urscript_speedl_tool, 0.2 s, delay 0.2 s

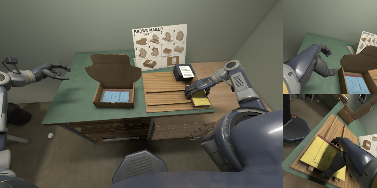R 365 571 396, 0 100 0, -100 0 -8, 96, tips 15 -21 118, 21 114 119, 4 115 120, -13 116 116, -28 113 96. L -412 407 429, 79 57 23, 28 0 -96, 58, tips 15 -10 124, 24 -83 125, 6 -83 125, -10 -40 66, -22 -39 60. Base. Head -14 54. Camera 1419, 0 81 58, 100 0 0

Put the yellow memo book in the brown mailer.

speedl(in_tool([0.000, 0.000, 0.000, 0.00, 0.00, 0.00]), a=5) # right
rq_move(0) # right
set_thumb([0.000, 0.011, 0.006]) # right
set_index([0.002, -0.007, 0.003]) # right
set_middle([0.000, -0.013, 0.008]) # right
set_ring([0.000, -0.010, 0.008]) # right
set_little([0.001, -0.009, 0.010]) # right
speedl(in_tool([0.000, 0.000, 0.000, 0.00, 0.00, 0.00]), a=5) # left
rq_move(103) # left
set_thumb([0.000, 0.000, 0.000]) # left
set_index([0.000, 0.000, 0.000]) # left
set_middle([0.000, 0.000, 0.000]) # left
set_ring([0.000, 0.000, 0.000]) # left
set_little([0.000, 0.000, 0.000]) # left
set_base([0.000, 0.000, 0.00])
set_head([0.00, 0.00])
